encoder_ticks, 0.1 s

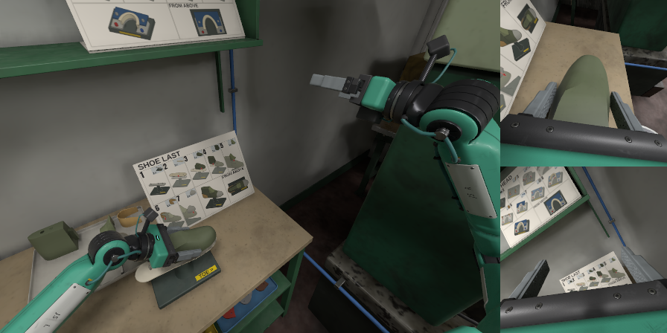R joints 36 56 4 136 -121 63 49, 538 -303 566, 91 40 -7, 34 -86 -39, 110. L joints 26 38 -41 114 -112 53 -25, 538 59 146, 29 -78 -56, -94 -35 0, 80. Torso joints 722. Base. Head -14 37. Camera 139 -22 707, 77 -20 -61, -25 -97 0
2462,2688,2094,3593,671,2769,2610,110,2349,2478,1576,3350,773,2651,1764,80,722,0,0,2048,1885,2473

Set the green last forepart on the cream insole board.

2461,2688,2094,3593,671,2769,2610,110,2346,2479,1576,3349,775,2647,1759,70,722,0,0,2048,1886,2473
